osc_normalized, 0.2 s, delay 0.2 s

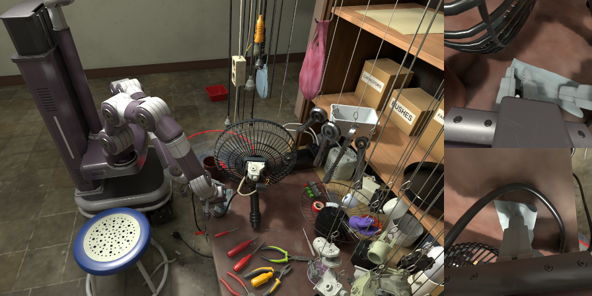R 425 -400 25, 37 26 -89, -92 23 -31, 0. L 444 -320 25, 84 -10 -54, -13 -99 -1, 13. Camera 281 -1108 915, 16 75 -64, 98 -20 0

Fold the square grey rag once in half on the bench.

[-0.012, 0.004, -0.001, 0.000, 0.000, 0.000, 1.00, -0.077, 0.014, 0.006, 0.000, 0.000, 0.000, 0.73]
